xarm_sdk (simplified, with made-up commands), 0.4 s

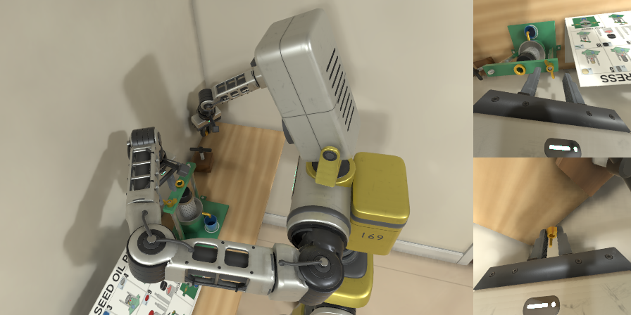R 521 -450 82, 22 -17 -96, 61 79 0, 19. L 462 12 285, 0 0 -100, 35 94 0, 44. Base. Camera 79 511 1049, 21 -64 -74, -97 -24 -7
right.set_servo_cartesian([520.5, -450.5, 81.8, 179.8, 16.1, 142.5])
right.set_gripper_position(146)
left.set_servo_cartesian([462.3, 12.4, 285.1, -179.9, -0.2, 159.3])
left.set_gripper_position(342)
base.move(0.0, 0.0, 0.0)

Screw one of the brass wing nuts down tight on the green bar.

right.set_servo_cartesian([505.0, -373.0, 138.5, 179.9, 15.9, 158.9])
right.set_gripper_position(7)
left.set_servo_cartesian([420.3, 85.4, 301.6, -179.9, -0.3, 159.4])
base.move(0.1, 0.0, 0.0)
